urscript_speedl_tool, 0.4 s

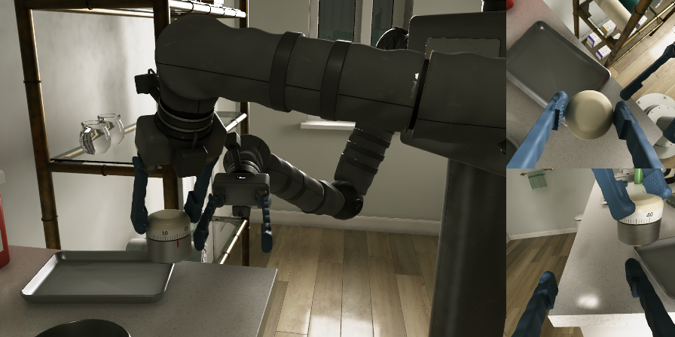R -32 309 692, -8 26 -96, -100 0 8, 88. L -120 241 624, -24 87 43, 87 0 49, 60. Camera 360, 0 27 96, 100 0 0

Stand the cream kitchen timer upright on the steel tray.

speedl(in_tool([0.000, 0.000, 0.000, 0.00, 0.00, 0.00]), a=5) # right
rq_move(74) # right
speedl(in_tool([0.098, -0.108, 0.083, 0.34, 0.00, -0.59]), a=5) # left
rq_move(151) # left
